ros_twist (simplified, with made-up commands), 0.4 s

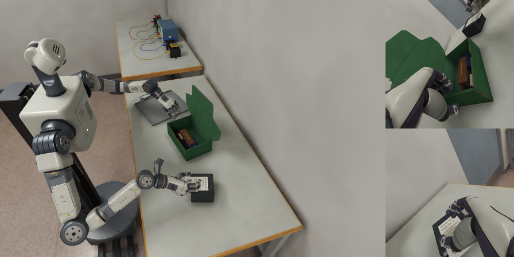R 606 -264 931, 70 57 -44, 62 -78 -4, 48, tips 15 16 124, 24 79 125, 6 79 125, -10 40 66, -22 39 59. L 529 209 922, 31 -4 -95, -65 72 -24, 32, tips 15 -22 124, 21 -68 125, 4 -69 125, -13 -68 121, -28 -71 109. Base. Camera 538 -845 1807, 8 72 -69, 99 -11 0

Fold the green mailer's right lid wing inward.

right_twist: {linear: {x: 0.142, y: 0.212, z: 0.054}, angular: {x: 0.14, y: -0.10, z: 0.69}}
right_gripper: {position: 0.050}
right_thumb: {thumb_x: 0.000, thumb_y: 0.000, thumb_z: 0.000}
right_index: {index_x: 0.000, index_y: 0.000, index_z: 0.000}
right_middle: {middle_x: 0.000, middle_y: 0.000, middle_z: 0.000}
right_ring: {ring_x: 0.000, ring_y: 0.000, ring_z: 0.000}
right_little: {little_x: 0.000, little_y: 0.000, little_z: 0.000}
left_twist: {linear: {x: 0.014, y: -0.035, z: -0.018}, angular: {x: 0.06, y: 0.09, z: -0.95}}
left_gripper: {position: 0.021}
left_thumb: {thumb_x: -0.002, thumb_y: 0.000, thumb_z: 0.001}
left_index: {index_x: 0.000, index_y: -0.008, index_z: 0.001}
left_middle: {middle_x: 0.000, middle_y: -0.001, middle_z: 0.002}
left_ring: {ring_x: 0.000, ring_y: 0.000, ring_z: 0.000}
left_little: {little_x: 0.000, little_y: 0.000, little_z: 0.000}
cmd_vel: {linear: {x: 0.000, y: 0.000}, angular: {z: 0.000}}
